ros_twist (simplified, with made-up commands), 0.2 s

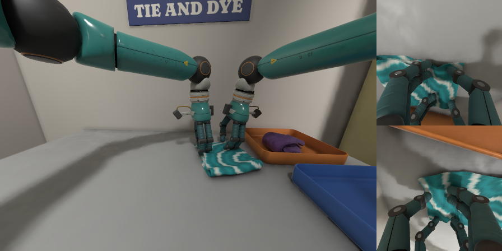R 613 -82 23, 11 20 -97, -94 -31 -17, 30, tips 0 -24 145, 12 23 147, -12 23 147. L 575 4 19, -2 -7 -100, 96 29 -4, 30, tips 0 24 145, 12 -23 147, -12 -23 147. Base. Head 6 17. Camera 195 10 208, 95 10 -29, 10 -99 0

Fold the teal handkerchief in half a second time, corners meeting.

right_twist: {linear: {x: -0.003, y: -0.004, z: 0.037}, angular: {x: -0.01, y: 0.07, z: -0.02}}
right_gripper: {position: 0.031}
right_thumb: {thumb_x: 0.000, thumb_y: 0.000, thumb_z: 0.000}
right_index: {index_x: 0.000, index_y: 0.000, index_z: 0.000}
right_middle: {middle_x: 0.000, middle_y: 0.000, middle_z: 0.000}
left_twist: {linear: {x: 0.000, y: 0.000, z: 0.000}, angular: {x: 0.00, y: 0.00, z: 0.00}}
left_gripper: {position: 0.031}
left_thumb: {thumb_x: 0.000, thumb_y: 0.000, thumb_z: 0.000}
left_index: {index_x: 0.000, index_y: 0.000, index_z: 0.000}
left_middle: {middle_x: 0.000, middle_y: 0.000, middle_z: 0.000}
cmd_vel: {linear: {x: 0.000, y: 0.000}, angular: {z: 0.00}}
head: {pan: 0.00, tilt: 0.00}
